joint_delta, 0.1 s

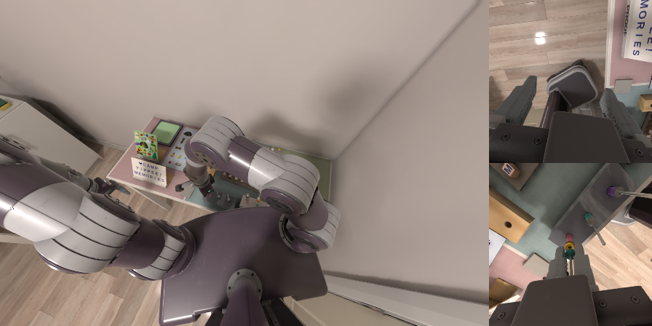R joints -52 36 33 89 -1 22 118, 302 118 115, 1 0 -100, -91 -42 -1, 14. L joints 52 11 30 110 0 29 -4, 263 446 234, 0 1 -100, 74 -68 0, 94. Torso joints 782. Base. Camera 7 -7 860, 49 -8 -87, -15 -99 0

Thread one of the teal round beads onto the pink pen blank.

R501511505494507486493515 B500500500
